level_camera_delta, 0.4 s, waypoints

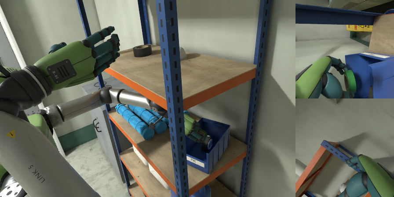R -143 57 437, 6 -14 99, 99 -12 -8, 96, tips 15 -12 123, 21 106 124, 4 106 125, -13 107 122, -28 104 102. L 148 559 704, 70 67 26, -29 -6 95, 52, tips 15 -11 125, 24 -78 126, 7 -77 125, -10 -42 56, -22 -42 51. Camera 717, -6 44 89, 99 14 0

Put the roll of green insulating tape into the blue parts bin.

R500500500 L503555506495473530485t501490500i500505500m500506498r500500500l500500500
